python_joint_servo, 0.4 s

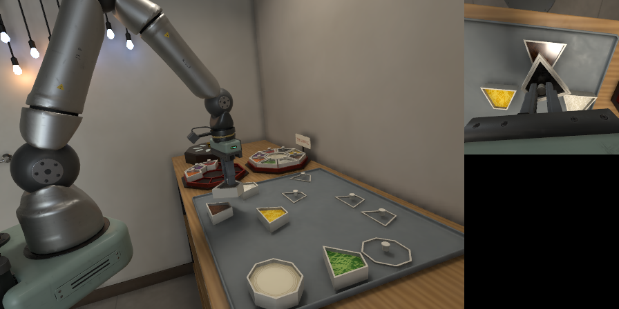R joints 22 21 -6 124 3 35 1, 408 -186 934, 0 -1 -100, 51 86 0, 14. Torso joints 538. Camera -183 -610 1208, 80 54 -26, 53 -84 -12
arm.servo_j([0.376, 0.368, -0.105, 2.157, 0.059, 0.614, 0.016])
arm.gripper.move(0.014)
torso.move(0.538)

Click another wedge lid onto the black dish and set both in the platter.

arm.servo_j([0.125, 0.474, -0.172, 1.979, 0.116, 0.692, 0.545])
arm.gripper.move(0.000)
